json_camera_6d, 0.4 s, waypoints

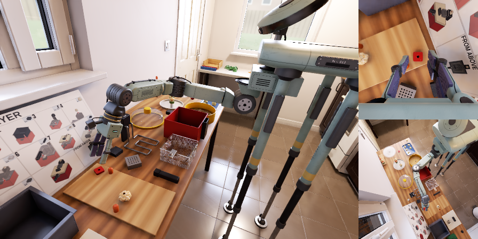R -303 137 667, -36 92 15, -72 -38 58, 46. Base. Camera 546, 7 -87 -48
{"arm": {"position": [-0.303, 0.137, 0.667], "rotation": [-0.593, -0.098, -0.799, -0.720, -0.378, 0.582], "gripper": 0.046}, "base": [0.000, 0.000, 0.000]}

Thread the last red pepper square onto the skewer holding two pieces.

{"arm": {"position": [-0.304, 0.141, 0.669], "rotation": [-0.593, -0.100, -0.799, -0.720, -0.379, 0.582], "gripper": 0.043}, "base": [0.000, 0.000, 0.000]}
